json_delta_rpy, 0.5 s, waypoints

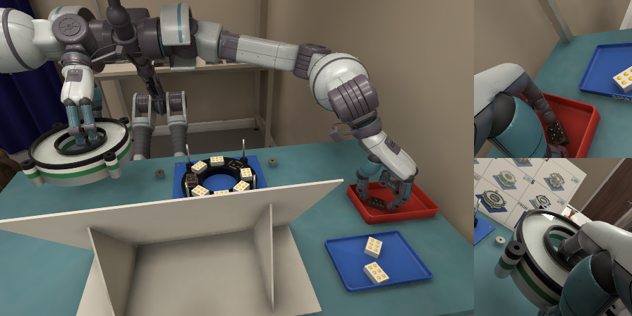R 600 9 138, 15 1 -99, 99 7 16, 48, tips 21 24 153, 34 91 155, 9 92 154. L 764 696 17, 0 0 -100, -60 -80 0, 24, tips 21 -28 153, 22 -88 155, 9 -56 79. Base. Camera 1206 333 482, -81 5 -59, 7 100 -2

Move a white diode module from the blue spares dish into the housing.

{"right": {"position": {"x": -0.2, "y": 0.1, "z": 2.3}, "rotation": {"roll": 0.1, "pitch": -0.8, "yaw": 0.0}, "grip": 0.27, "thumb": {"thumb_x": 3.8, "thumb_y": 35.0, "thumb_z": -9.0}, "index": {"index_x": -1.4, "index_y": -18.5, "index_z": -4.2}, "middle": {"middle_x": -1.3, "middle_y": -16.6, "middle_z": -5.3}}, "left": {"position": {"x": 26.8, "y": -13.0, "z": 43.3}, "rotation": {"roll": 0.0, "pitch": -0.1, "yaw": -6.8}, "thumb": {"thumb_x": 0.1, "thumb_y": 1.1, "thumb_z": 0.0}, "index": {"index_x": -0.6, "index_y": -0.6, "index_z": -0.2}, "middle": {"middle_x": 0.0, "middle_y": 2.0, "middle_z": 9.0}}, "base": {"forward": 0.1, "left": 0.0, "turn_left": 0.0}}
